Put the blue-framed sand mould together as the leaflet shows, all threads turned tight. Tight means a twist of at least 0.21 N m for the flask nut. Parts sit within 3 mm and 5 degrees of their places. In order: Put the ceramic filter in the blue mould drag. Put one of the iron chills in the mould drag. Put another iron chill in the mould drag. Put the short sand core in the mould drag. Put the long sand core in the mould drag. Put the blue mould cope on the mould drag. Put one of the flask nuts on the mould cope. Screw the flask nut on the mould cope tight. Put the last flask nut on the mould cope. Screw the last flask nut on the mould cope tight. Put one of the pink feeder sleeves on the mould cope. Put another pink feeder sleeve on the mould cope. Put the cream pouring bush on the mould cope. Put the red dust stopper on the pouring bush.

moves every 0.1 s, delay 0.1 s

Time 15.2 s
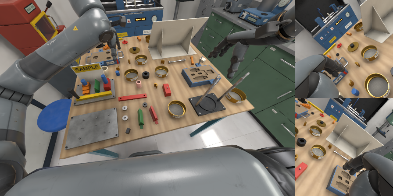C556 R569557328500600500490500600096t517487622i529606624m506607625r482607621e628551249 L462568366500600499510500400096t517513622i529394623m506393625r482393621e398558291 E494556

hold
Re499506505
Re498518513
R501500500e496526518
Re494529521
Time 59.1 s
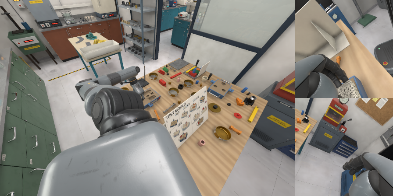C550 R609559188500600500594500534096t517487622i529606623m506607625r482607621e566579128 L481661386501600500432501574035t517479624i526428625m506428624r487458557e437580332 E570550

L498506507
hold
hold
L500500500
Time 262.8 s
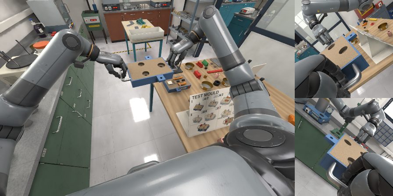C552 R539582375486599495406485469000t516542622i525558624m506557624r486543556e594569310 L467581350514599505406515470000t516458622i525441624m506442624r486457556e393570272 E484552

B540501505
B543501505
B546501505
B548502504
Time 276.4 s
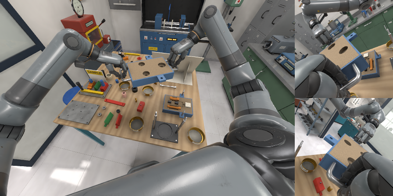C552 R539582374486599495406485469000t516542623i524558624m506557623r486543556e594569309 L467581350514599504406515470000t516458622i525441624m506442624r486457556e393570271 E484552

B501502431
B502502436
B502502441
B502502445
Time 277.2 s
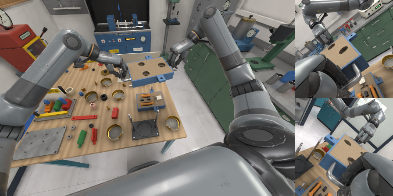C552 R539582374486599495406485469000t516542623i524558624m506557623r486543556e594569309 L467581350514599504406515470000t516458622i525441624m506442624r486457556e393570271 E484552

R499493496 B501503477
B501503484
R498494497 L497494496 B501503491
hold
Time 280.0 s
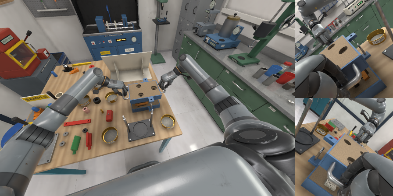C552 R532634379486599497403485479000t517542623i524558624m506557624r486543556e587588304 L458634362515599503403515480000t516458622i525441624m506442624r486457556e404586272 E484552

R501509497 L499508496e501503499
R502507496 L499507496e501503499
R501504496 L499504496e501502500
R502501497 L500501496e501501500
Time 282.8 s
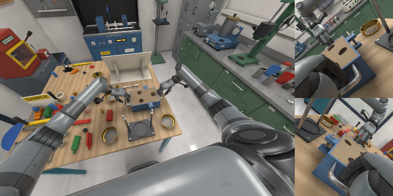C552 R532651379486599497403485479026t516526624i526570625m506568624r487541563e582593305 L458650362515599503403515480027t517474623i526429624m506432624r487459562e409591273 E484552

Rr500499503 Lm500501501r500501503
Ri500499500m500502501
Lr500500501
R499498499 L500498500
R499490499e505496502 L500488500
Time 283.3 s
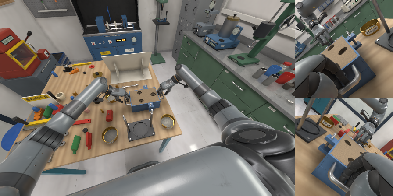C552 R532651379485599497403485479025t516526624i525567624m506568624r487540566e582593305 L458650362515599503403515480025t517474624i525433624m506433625r487460566e409591273 E484552

R499479500e509492501 L500476500
R500465500 L500462499
R500454499m500498500 L500451499e484484500
R501449498 L499445498500499500500e483481500
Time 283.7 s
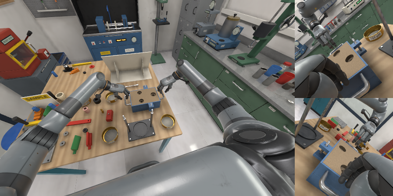C552 R532640379485599498403485479026t516526624i525567624m506569625r487540566e586590305 L458638362515599503403515480025t517474624i525433624m506433625r487460567e406588273 E484552

R500447498499501500500 L498444497500497500500e483482498
R498447495499505499500 L491447491499492500500
R496449491499511499500 L484451484498485501500
R494458485499519498500 L476462476497477501500
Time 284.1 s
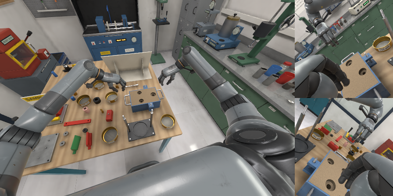C552 R532617377486599498402486484025t516526624i525567624m506567625r487540566e591584304 L455614359513599504405514471025t517474624i525433624m506433625r487460567e398581270 E484552

R492469480498526497500 L472474471497472501500t500501500i500499500m500499500
R491480477498528497500 L471487469497471502500
R490489478498528497500i500501500m500501500 L471494470497470502500
R490496480498528497500 L472498471497470502500
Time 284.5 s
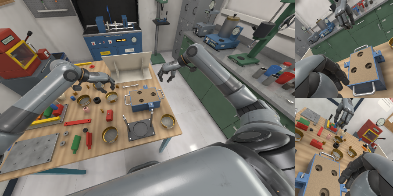C552 R528605370491600501403491522025t516526624i525567624m506567625r487540566e602582296 L443605348508600505425510434026t516474624i525432624m506432625r487460567e384577254 E484552

R491499481498528497500 L472500472497470502500
R491500480498528497500 L471501471497470501500
R490500479498528497500 L470501471497470501500
R491500480498528497500e501506493 L471500472497471502500
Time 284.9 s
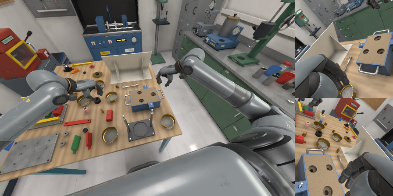C552 R525604361496600501420496560026t516526624i525568624m506568625r487540566e609580287 L430604335504600504462505408026t516475624i525432624m506432625r487460567e377573234 E484552

R492501482499526497500 L474500474497473502500
R494501487499520498500 L479501480497478502500
R496500492499514499500 L485501487497485501500
R498500496 L492501494498492501500
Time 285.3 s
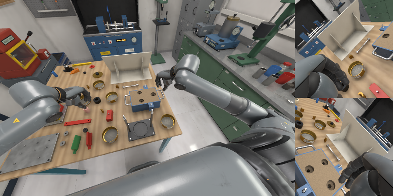C552 R521605354500600500447500585026t516526624i525568624m506568625r487540566e608583286 L419605324500600501500501400026t516475624i525432624m506432625r487460567e375568220 E484552

R499500499500502500500
L500500500500500500500
hold
hold
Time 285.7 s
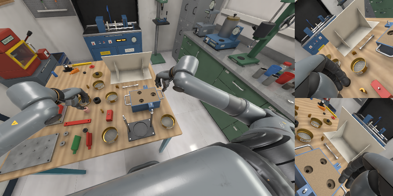C552 R521605353500600501448499586026t516526624i525568624m506568625r487540566e608583286 L418605323500600500502500400026t516475624i525432624m506432625r487460567e374568219 E484552

hold
B500500505
B500500513
B500500525
L499500499 B500500535
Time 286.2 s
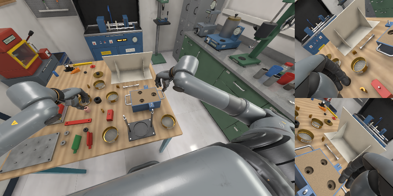C552 R521605353500600500448499586026t516526624i525568624m506568625r487540566e608583286 L418605323500600500502500400026t516475624i525432624m506432625r487460567e374568219 E484552

L498500499 B500500543
R498499500 L498500499 B500500550
B500500557
B500500564
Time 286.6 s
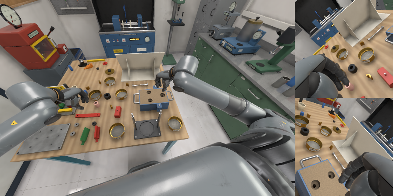C552 R521604353500600500448499586026t516526624i525568624m506568625r487540566e606583289 L418605323500600500502500400026t516475624i525432624m506432625r487460567e375568216 E484552

B500500570
R499500499 L499500499 B500500575
B500500578
B500500581
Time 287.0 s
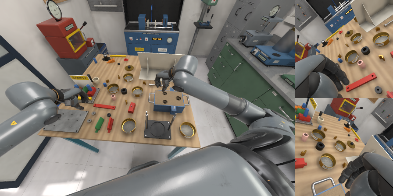C552 R521605353500600500448500586026t516526624i525568624m506568625r487540566e608583287 L418605323500600500502500400026t516475624i525432624m506432625r487460567e374567219 E484552

B500500582
R500500500 B499500583
B499500581
L500499499 B500500579
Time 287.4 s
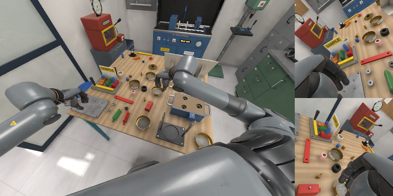C552 R521605353500600500448500586026t516526624i525568624m506568625r487540566e606583290 L418605323500600500502500400026t516475624i525432624m506432625r487460567e375567215 E484552

B500500575
B500500570
B500500564
L501500500 B500500557
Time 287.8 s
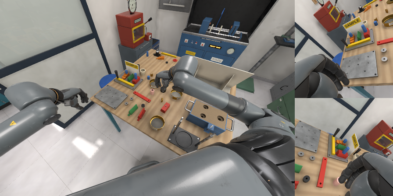C552 R521605353500600500448500586026t516526624i525568624m506568625r487540566e606583289 L418605323500600500502500400026t516475624i525432624m506432625r487460567e375567216 E484552

B500500550
B500500542
R502500500 B500500534
L501500501 B500500524
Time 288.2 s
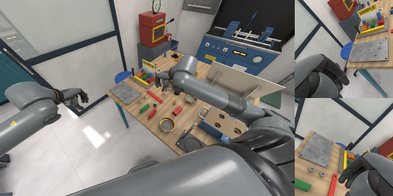C552 R521605353500600500448500586026t516526624i525568624m506568625r487540566e607583288 L418605323500600500502500400026t516475624i525432624m506432625r487460567e375567217 E484552

B500500514
R502500500 L502499501
hold
hold
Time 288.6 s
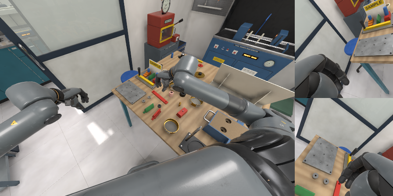C552 R521605353500600500448500586026t516526624i525568624m506568625r487540566e608583286 L418605324500600500502500400026t516475624i525432624m506432625r487460567e375568219 E484552

hold
hold
hold
B504500501
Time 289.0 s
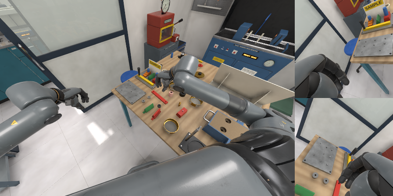C552 R521605353500600500448500586026t516526624i525568624m506568625r487540566e608583286 L418605324500600500502500400026t516475624i525432624m506432625r487460567e374568219 E484552

B513500503
B526500505
B539500508
B550500509
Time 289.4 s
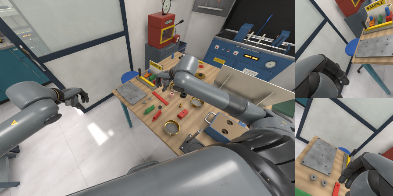C551 R521604354500600501448499586026t516526624i525568624m506568625r487540566e606583291 L418604324500600501502501400026t516475624i525432624m506432625r487460567e373568223 E484552

B557501511
B562501512
B563501512
B561500510
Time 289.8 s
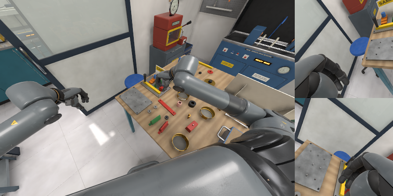C552 R521605353500600500448500586026t516526624i525568624m506568625r487540566e608583286 L418605323500600500502500400026t516475624i525432624m506432625r487460567e374568219 E484552

B556500510
B549500509
B540500509
B527500506
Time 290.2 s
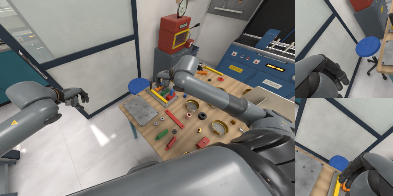C552 R521605353500600500448500586026t516526624i525568624m506568625r487540566e608583287 L418605323500600500502500400026t516475624i525432624m506432625r487460567e374568220 E484552

B514500503
B504500498
B499500490
B499500479
